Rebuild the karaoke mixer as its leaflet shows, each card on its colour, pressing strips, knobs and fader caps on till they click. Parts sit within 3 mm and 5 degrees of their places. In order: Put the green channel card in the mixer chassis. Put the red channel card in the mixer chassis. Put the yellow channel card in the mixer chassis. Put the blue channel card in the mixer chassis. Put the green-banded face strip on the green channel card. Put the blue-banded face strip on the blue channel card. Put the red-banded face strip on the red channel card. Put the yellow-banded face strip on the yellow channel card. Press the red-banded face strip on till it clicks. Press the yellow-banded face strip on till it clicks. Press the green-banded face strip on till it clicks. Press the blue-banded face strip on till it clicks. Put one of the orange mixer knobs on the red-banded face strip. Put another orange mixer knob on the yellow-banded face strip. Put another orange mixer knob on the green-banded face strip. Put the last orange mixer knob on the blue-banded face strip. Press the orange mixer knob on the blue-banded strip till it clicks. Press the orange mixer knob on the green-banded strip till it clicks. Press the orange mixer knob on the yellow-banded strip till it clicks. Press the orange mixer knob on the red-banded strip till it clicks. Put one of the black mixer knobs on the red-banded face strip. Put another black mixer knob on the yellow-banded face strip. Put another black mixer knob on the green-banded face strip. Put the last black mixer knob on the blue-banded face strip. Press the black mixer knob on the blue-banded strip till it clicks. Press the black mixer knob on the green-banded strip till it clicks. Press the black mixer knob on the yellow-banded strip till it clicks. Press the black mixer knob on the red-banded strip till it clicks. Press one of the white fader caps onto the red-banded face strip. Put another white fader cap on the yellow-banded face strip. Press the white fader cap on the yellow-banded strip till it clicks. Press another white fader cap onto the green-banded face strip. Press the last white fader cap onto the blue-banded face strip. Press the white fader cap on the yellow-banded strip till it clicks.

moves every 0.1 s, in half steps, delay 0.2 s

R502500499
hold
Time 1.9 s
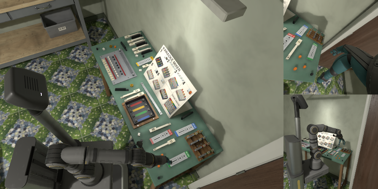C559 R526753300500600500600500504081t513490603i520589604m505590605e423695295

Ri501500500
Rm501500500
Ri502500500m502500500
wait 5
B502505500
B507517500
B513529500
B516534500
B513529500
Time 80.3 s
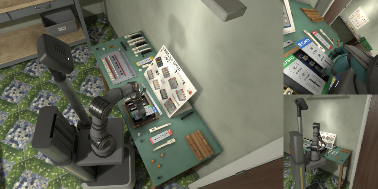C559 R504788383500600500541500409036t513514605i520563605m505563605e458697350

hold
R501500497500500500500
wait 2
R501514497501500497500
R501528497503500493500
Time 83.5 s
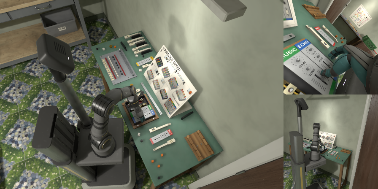C559 R504795382505600502542500409049t513508605i520570605m506569605e460698352

R587482424498498504500
R601492410498498504500
R607498404498498504500
R609500403498498504500
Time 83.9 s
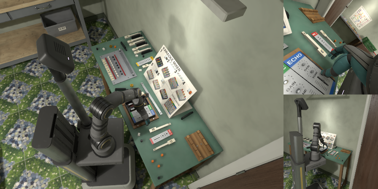C559 R515792373503600502543500410048t513509605i520570605m506569605e459697348

R604510406498498504500
R596528413498498504500
R575544431
R546552457
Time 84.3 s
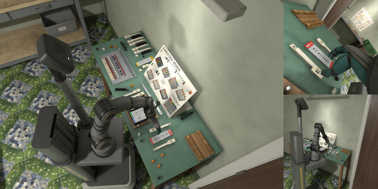C559 R531794358500600501544501410048t513509605i520570605m506569605e465698347

R522546479
hold
hold
hold
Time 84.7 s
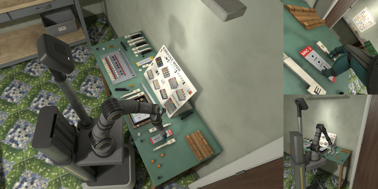C559 R537801353500600500544500410048t513509605i520570605m506569605e471701349

hold
R500500500
hold
R500508500
R500522500
R500532500
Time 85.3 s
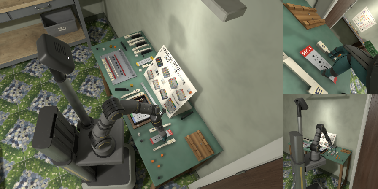C559 R537801353500600500544500410048t513509605i520570605m506569605e472701349

R500538500
R500532500
R502522499500498500500
R501510497
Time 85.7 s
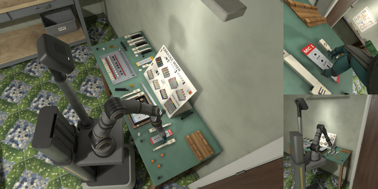C559 R536806353500600500544500410048t513509605i520570605m506569605e474703351

hold
hold
hold
Rt500502500i500498500m500497500
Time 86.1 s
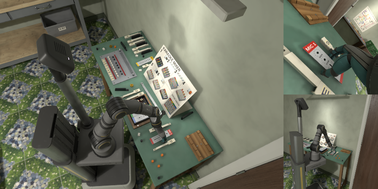C559 R536808353500600500545500411048t513509605i520570605m506569605e475703352

Rt500505500i500495500m500495500
hold
Rt500504500i500495500m500495500
Rt500504500i500495500m500495500
Rt500499500i500495500m499500500
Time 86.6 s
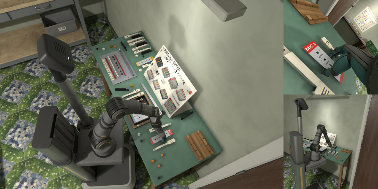C559 R536808353500600500545500411039t513513605i520565606m505564605e475703352

Rt500502500i500499500m500499500
Rt500507499i500498499m500498499
Rt501513498i499496499m500495499
Rt501514498i499495499m500494499
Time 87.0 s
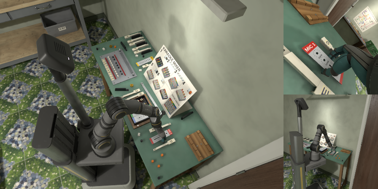C559 R536808353500600500545500411037t513514605i520563605m505564605e475703352

R500494500i499493499m500493499
R500472500m500493498
R500442500
R497408507t501513498
R487388517
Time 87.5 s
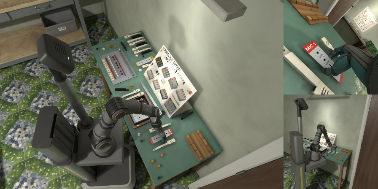C559 R536806353500600500545500411037t513514605i520563605m505563605e473702350

R466396547
R446418575500502500500
R428450600
R420476612
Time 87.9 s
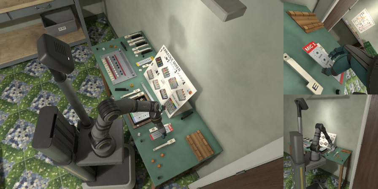C559 R534791357501600500545500411036t513514605i520563605m506563605e464698346

R415492620
R413498621499502503500
R413500621
R413500621
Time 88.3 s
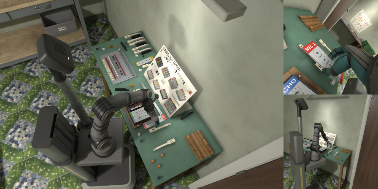C559 R522786375501600500544500410036t513514605i520563605m506563605e462698350

R413500621500502500500
R415500620
R416502617
R420504610
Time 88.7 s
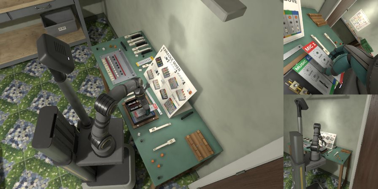C559 R507786397501600499543499410036t513514605i520563605m506563605e463701358

R436512586501502502500
R455518559
R475516532
hold
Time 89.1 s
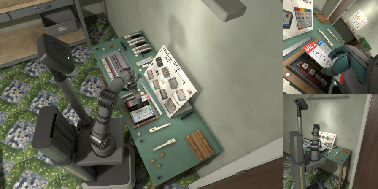C559 R497787411501600499543499410036t513514605i520563605m505563605e465705367

hold
hold
hold
hold
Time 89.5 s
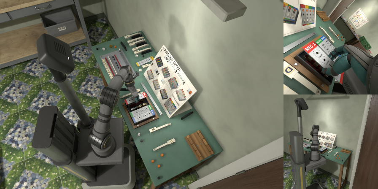C559 R494789414500600499542499409036t513514605i520563605m506563605e465706369

R502514496
R504526495502498499500
R504536495
R504536495503498501500
R501530494
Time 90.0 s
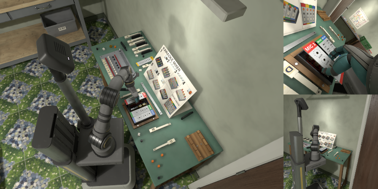C559 R495792414500600500543500410036t513514605i520563605m506563605e465707370

R502522496
R502516496
R502512499
R502508499
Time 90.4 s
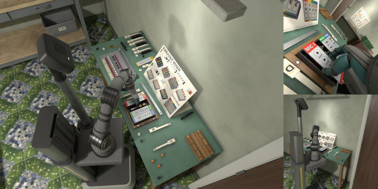C559 R495796413500600501543501410036t513514605i520563605m506563605e466708371

hold
hold
hold
Rt500510498i500495499m499495499
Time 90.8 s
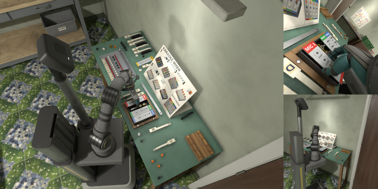C559 R495797414500600501543501410036t513514605i520563605m506563605e466708371

Rt500503500i500498500m500498500
Rt500499500i500501500m500501500
Rt500499500i500502500
Rt500499500i500502500m500502500
Rt500498500i500503500m500503500
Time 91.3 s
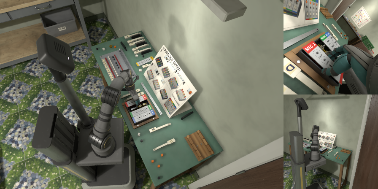C559 R495797414500600501543501410039t513512605i520564605m505564605e466708371

Rt500495500i500505500m500505500
Rt500497500
Rm500503500
hold
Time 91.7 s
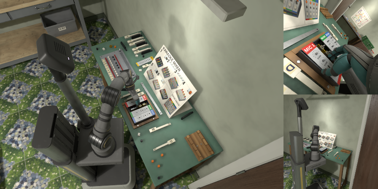C559 R495797414500600501543501410047t513509605i520569605m505568605e466708371

R501496497
R501482497
R501464497
R502454499
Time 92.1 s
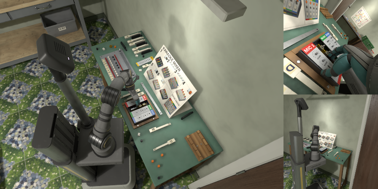C559 R495797413500600501543501410048t513509605i520570605m505569605e466708371

R502456499
R502468499
hold
hold
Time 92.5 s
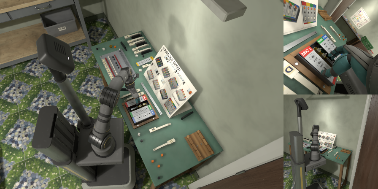C559 R495790413500600501543501410048t513509605i520570605m505569605e465706368

hold
hold
hold
B498504500
B495511500
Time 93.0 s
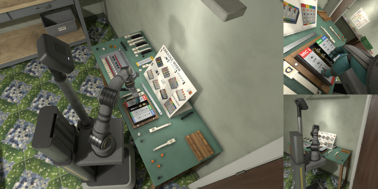C559 R495790414500600501543501410048t513509605i520570605m505569605e465706368

B491519500
R498500501 B488527500
B484534500
B481541500
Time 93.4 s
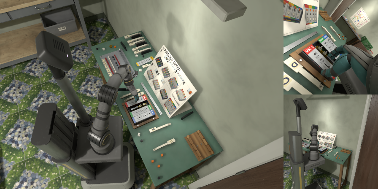C559 R491789420500600501543501410048t513509605i520570605m505569605e461706375

B478547499
B476552499
B474557500
B472561500
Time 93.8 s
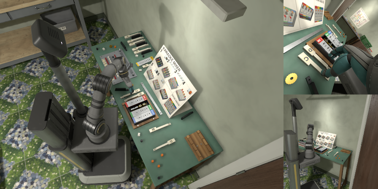C559 R481790439500600501543501410048t513509605i520570605m505569605e451706394

B470563500
B470565500
B470566499
B470566499
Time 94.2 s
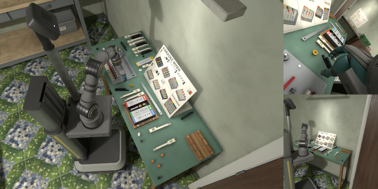C559 R466790469500600501543501410048t513509605i520570605m505569605e438706420

B470564500
B471561500
B473558499
B475554499
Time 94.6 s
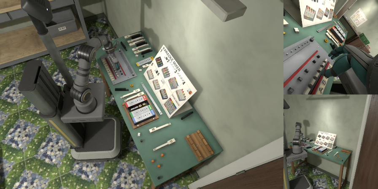C559 R453790495500600501543501410048t513509605i520570605m505569605e424706446

B477549500
B480543500
B483537500
B486530500
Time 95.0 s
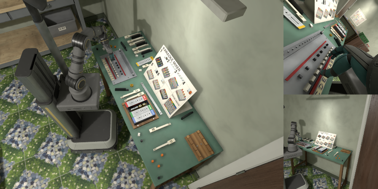C559 R442790514500600501543501410048t513509605i520570605m505569605e413706467

B490522500
B493514500
B497507500
hold
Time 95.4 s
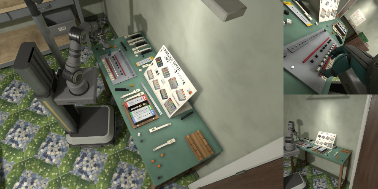C559 R438790522500600501543501410048t513509605i520570605m505569605e408706477

hold
hold
hold
R515478498
